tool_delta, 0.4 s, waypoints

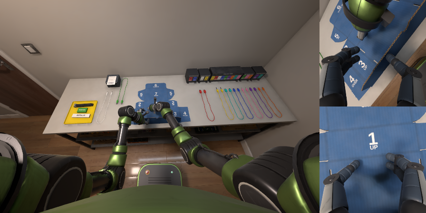R -36 874 531, 5 87 49, 100 -7 1, 60, tips 0 -39 145, 12 38 146, -12 38 146. L -114 806 422, 23 77 60, 53 41 -74, 60, tips 0 40 146, 12 -38 147, -12 -38 147. Base. Head 0 58. Camera 1696, 0 85 53, 100 0 0

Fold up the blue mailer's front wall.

R485500517501497500503t500495501i500501500m500497502 L486484528493495487483t500494500i500500500m500500500 B500500500 E501500
